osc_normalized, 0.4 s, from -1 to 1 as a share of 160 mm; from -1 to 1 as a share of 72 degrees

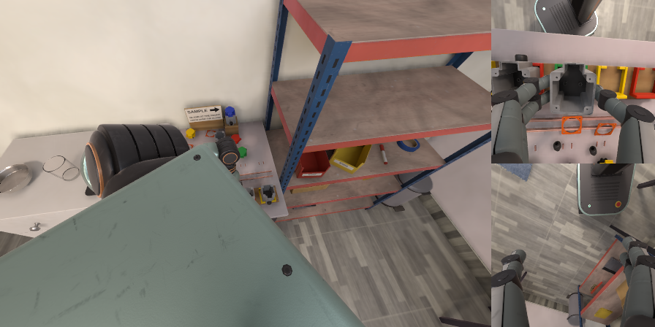R 181 -255 99, 1 0 -100, 0 100 0, 126, tips 0 -75 146, 12 74 147, -12 74 147. L 221 334 97, -20 -13 -97, -86 50 11, 49, tips 0 32 145, 12 -33 146, -12 -33 147. Base. Head 51 57. Camera 94 55 795, 34 42 -84, 78 -63 0

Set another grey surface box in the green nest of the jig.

[0.000, 0.000, 0.000, 0.000, 0.000, 0.000, -1.00, 0.000, 0.000, 0.000, 0.000, 0.000, 0.000, 0.000, 0.000, 0.000, -0.001, 0.010, -0.121, 0.000, 0.000, 0.007, 0.46, 0.000, 0.000, 0.000, 0.000, 0.000, 0.000, 0.000, 0.000, 0.000, 0.000, 0.000, 0.000, 0.000, 0.000]
